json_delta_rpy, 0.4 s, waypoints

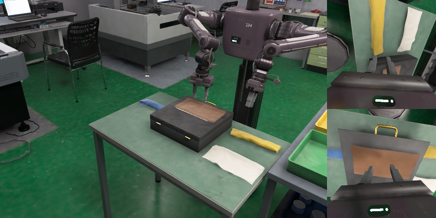R 535 13 160, 2 0 -100, -22 97 -1, 49. L 445 246 166, 39 -1 -92, 92 0 39, 26. Base. Camera 1622 733 797, -65 -58 -48, -67 74 1

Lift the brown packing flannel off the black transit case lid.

{"right": {"position": {"x": 8.8, "y": 7.8, "z": -2.8}, "rotation": {"roll": 0.0, "pitch": 0.8, "yaw": -7.4}}, "left": {"position": {"x": 0.6, "y": 6.7, "z": -1.9}, "rotation": {"roll": 0.3, "pitch": -1.4, "yaw": -0.1}}}
